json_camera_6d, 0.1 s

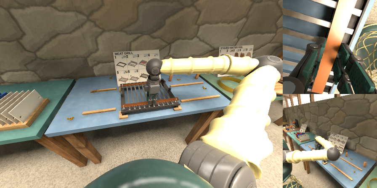R 65 43 617, 0 76 65, 18 64 -75, 25. Base. Head -31 41. Camera 522, 0 -76 -65
{"arm": {"position": [0.065, 0.043, 0.617], "rotation": [0.984, -0.115, 0.138, 0.180, 0.640, -0.747], "gripper": 0.025}, "base": [0.000, 0.000, 0.000], "head": [-0.543, 0.708]}

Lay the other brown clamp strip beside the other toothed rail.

{"arm": {"position": [0.066, 0.047, 0.621], "rotation": [0.984, -0.115, 0.138, 0.180, 0.640, -0.747], "gripper": 0.000}, "base": [0.000, 0.000, 0.000], "head": [-0.543, 0.708]}
